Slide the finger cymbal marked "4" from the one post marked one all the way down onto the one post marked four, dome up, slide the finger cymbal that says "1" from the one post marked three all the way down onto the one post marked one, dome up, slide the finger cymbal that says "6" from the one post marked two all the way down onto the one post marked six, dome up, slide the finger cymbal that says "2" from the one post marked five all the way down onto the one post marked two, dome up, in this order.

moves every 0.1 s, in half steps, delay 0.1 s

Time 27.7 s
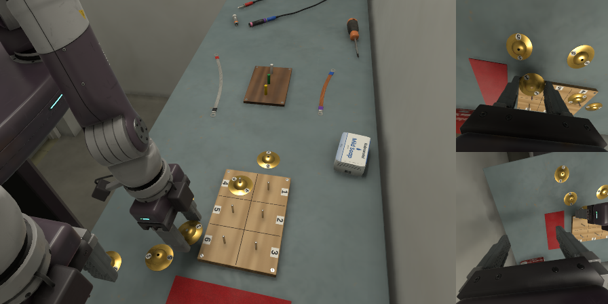C547 R453586271500600500525500597094e408481293 L473623319522597493528501596051e437507352

L573480555506516513500
L585490563504518512500
L588496565505518510500
L586502566505518509500
L583508563505518509500
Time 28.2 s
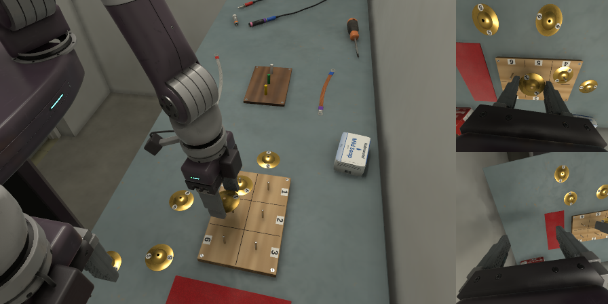C547 R453586271500600500525500597094e408481293 L493619333510599494542501591051e453508363

L572514556507518509500
L557518546507518509500
L537522532508518507500
L521524519507514505500
L508522507504508501500
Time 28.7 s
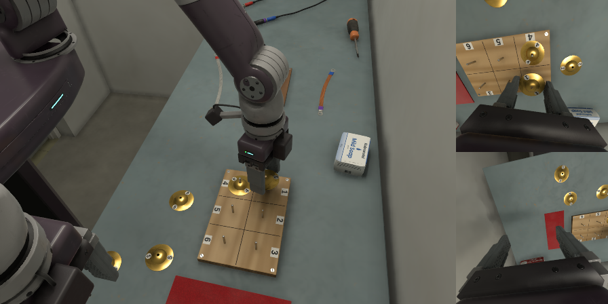C547 R453586271500600500525500597094e408481293 L508624345501600499556501583051e463519368

L501518503502504501500
hold
L497502501
hold
hold
hold
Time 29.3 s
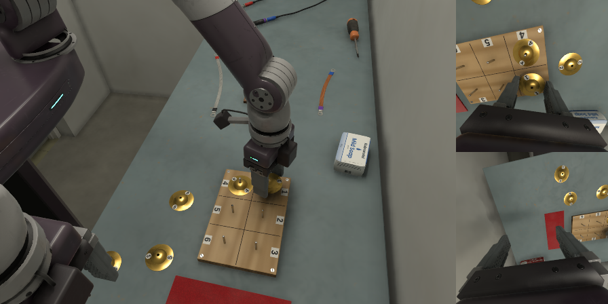C547 R453586271500600500525500597094e408481293 L509627346500600500558500582051e464522367

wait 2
L497502501
L496504500
L496504500
L497504501
L499504502
L499504502
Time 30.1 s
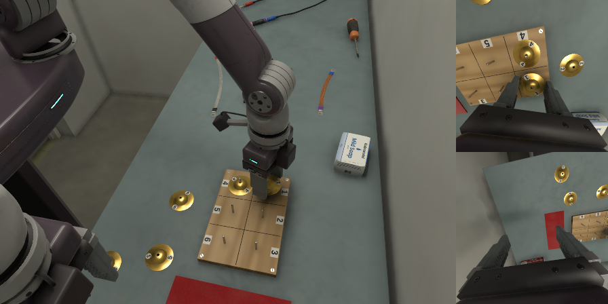C547 R453586271500600500525500597094e408481293 L508629346500600500558500582051e464523367

L499506502
L497508501
L497508501
L497510501
L499508502
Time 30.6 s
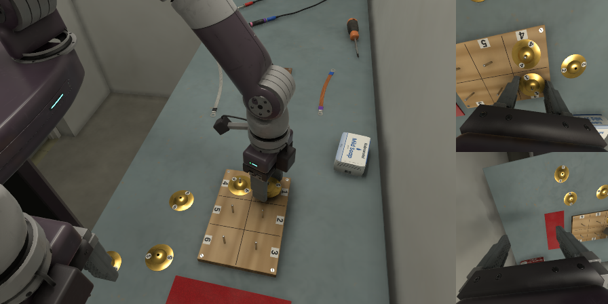C547 R453586271500600500525500597094e408481293 L508631346500600500558500582051e465525367

L499506502
hold
hold
hold
L497498501498500499510
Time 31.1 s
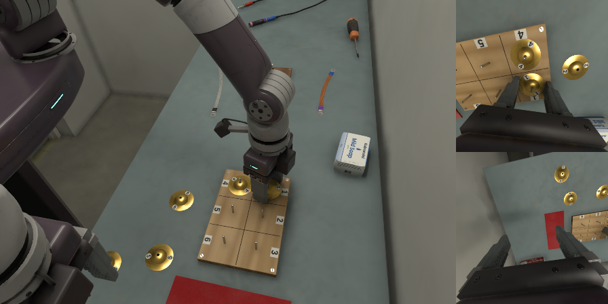C547 R453586271500600500525500597094e408481293 L508633346500600500558500582051e465525367

L497498501498500499505
L497498501500500500500
hold
hold
hold
L499482502
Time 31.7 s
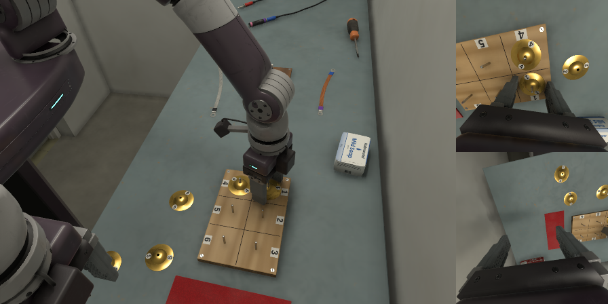C547 R453586271500600500525500597094e408481293 L508632346500600500558500582056e465525367

L497466501500500500504
L487456501
L470454499
L438460499
L410472499
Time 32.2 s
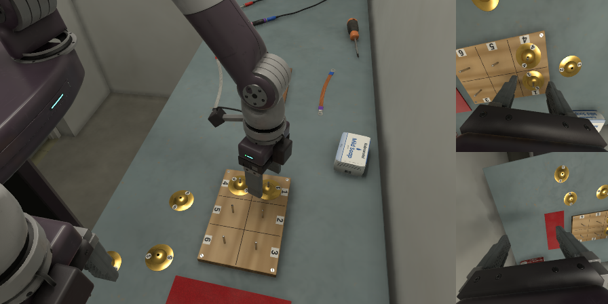C547 R453586271500600500525500597094e408481293 L504623345500600500558500582060e460514367

L392482496
L384490495
L383500497
L385508498
L404520499
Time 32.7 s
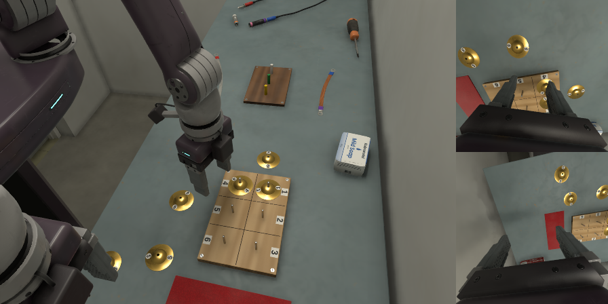C547 R453586271500600500525500597094e408481293 L476621344501600500558500582060e446503363

L425530500
L457538500
L485538500
L497532503
L499520502
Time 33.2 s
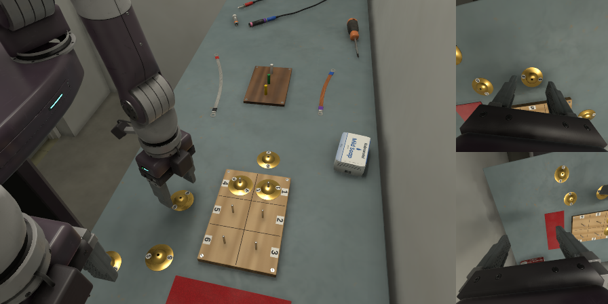C547 R453586271500600500525500597094e408481293 L463630344500600500558500582060e445508359

L497510501
L497502501
hold
hold
hold
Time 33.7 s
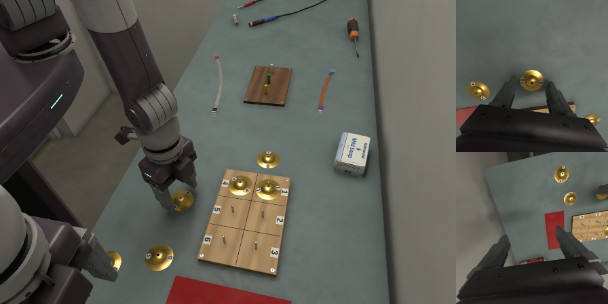C547 R453586271500600500525500597094e408481293 L463632344500600500558500582060e446509358

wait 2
L497506501
L497514501
L499516502
L499514502
L499510502
